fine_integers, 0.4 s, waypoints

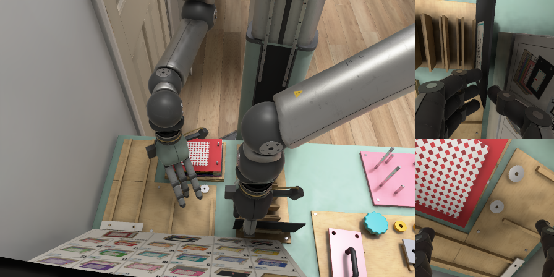R 438 -202 73, 7 0 -100, 72 69 5, 126, tips 0 -75 145, 23 103 129, 0 74 147, -23 103 129. L 537 10 127, 6 1 -100, 98 20 6, 10, tips 0 13 145, 23 -12 146, 0 -15 146, -23 -12 146. Base. Camera 793 0 783, -55 -17 -82, -26 96 -2
43754,-20187,7281,12134,28249,394,12610,0,-7534,14488,2303,10250,12895,0,7361,14681,-2303,10253,12922,53735,998,12666,19640,24021,692,972,0,1267,14455,2303,-1224,14634,0,-1474,14626,-2303,-1237,14625,0,0,0

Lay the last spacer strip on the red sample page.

51790,-25099,7308,4345,30003,500,12610,0,-7513,14533,2303,10230,12892,0,7337,14695,-2303,10243,12903,53743,1062,12173,19631,24001,687,782,0,1333,14444,2303,-1182,14718,0,-1187,14644,-2303,-1191,14708,-7,-1,-1
